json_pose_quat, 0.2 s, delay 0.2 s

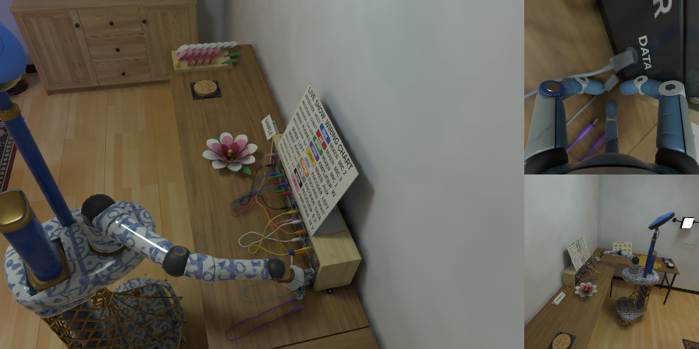R 641 -456 27, 57 -6 -82, 31 -91 29, 27, tips 0 -22 132, 18 11 133, -19 11 132. Base. Camera 66 -951 1430, 38 56 -74, 86 -51 5
{"arm": {"position": [0.641, -0.456, 0.027], "rotation": [0.093, 0.934, 0.196, 0.285], "gripper": 0.027, "thumb": [0.000, -0.022, 0.132], "index": [0.018, 0.011, 0.133], "middle": [-0.019, 0.011, 0.132]}, "base": [0.000, 0.000, 0.000]}

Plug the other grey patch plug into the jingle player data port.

{"arm": {"position": [0.641, -0.456, 0.020], "rotation": [0.094, 0.933, 0.196, 0.285], "gripper": 0.028, "thumb": [0.000, -0.022, 0.133], "index": [0.019, 0.011, 0.133]}}
